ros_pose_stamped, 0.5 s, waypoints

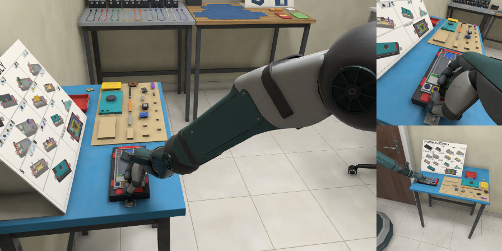R 372 654 24, -24 47 -85, 90 45 0, 10, tips 17 28 107, 19 61 108, 7 43 68. Base. Camera -114 329 542, 80 29 -53, 35 -94 3
pose: {position: {x: 0.3717, y: 0.6542, z: 0.0243}, orientation: {x: -0.507, y: -0.817, z: -0.144, w: 0.236}}
gripper: {position: 0.0095}
thumb: {thumb_x: 0.0174, thumb_y: 0.0277, thumb_z: 0.1073}
index: {index_x: 0.0187, index_y: 0.0611, index_z: 0.1080}
middle: {middle_x: 0.0067, middle_y: 0.0434, middle_z: 0.0684}
base: {forward: 0.0000, left: 0.0000, turn_left: 0.000}

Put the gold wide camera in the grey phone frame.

pose: {position: {x: 0.3618, y: 0.6473, z: 0.0317}, orientation: {x: -0.491, y: -0.831, z: -0.136, w: 0.224}}
gripper: {position: 0.0241}
thumb: {thumb_x: 0.0164, thumb_y: 0.0203, thumb_z: 0.1072}
index: {index_x: 0.0157, index_y: 0.0775, index_z: 0.1077}
middle: {middle_x: 0.0066, middle_y: 0.0434, middle_z: 0.0714}
